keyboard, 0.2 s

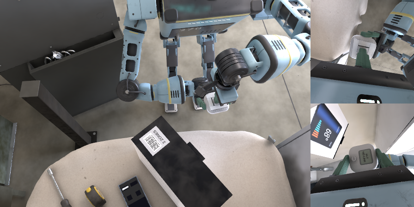R 182 820 367, 13 -71 -69, 98 -2 20, 77. L 182 789 368, 1 100 -1, -22 1 98, 0. Camera 919, -4 91 41, 100 4 0

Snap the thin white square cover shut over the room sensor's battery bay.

R> a2 r1 w2 k1 j1 x10 L> d7 r20 w1
